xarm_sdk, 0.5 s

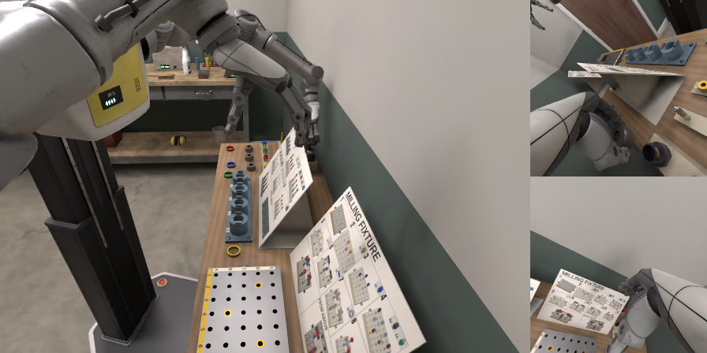R 535 -172 520, 0 0 -100, 100 0 0, 104, tips 9 -10 133, 25 112 135, 7 113 135, -11 113 131. L 570 538 170, 28 3 -96, 1 100 3, 34, tips 14 -25 134, 26 -76 135, 7 -76 135, -11 -70 132. Base. Camera 646 -632 735, -20 81 -55, 97 24 0
right.set_servo_cartesian([535.3, -171.6, 519.6, -179.9, 0.1, 90.0])
right.set_gripper_position(850)
right.move_thumb(8.8, -9.9, 133.1)
right.move_index(24.9, 112.2, 134.9)
right.move_middle(6.5, 112.7, 135.3)
right.move_ring(-11.4, 113.1, 131.3)
left.set_servo_cartesian([569.7, 537.6, 170.5, 178.2, 16.1, 178.9])
left.set_gripper_position(283)
left.move_thumb(14.4, -25.4, 134.1)
left.move_index(25.5, -75.8, 135.4)
left.move_middle(6.9, -76.5, 134.9)
left.move_ring(-11.1, -69.8, 131.7)
base.move(0.0, 0.0, 0.0)

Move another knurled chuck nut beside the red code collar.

right.set_servo_cartesian([535.0, -171.7, 519.7, -180.0, 0.0, 90.0])
left.set_servo_cartesian([469.0, 588.2, 195.3, 180.2, 13.0, 182.3])
left.set_gripper_position(160)
left.move_thumb(16.4, -47.4, 128.1)
left.move_index(23.6, -60.4, 131.6)
left.move_middle(6.5, -69.3, 133.2)
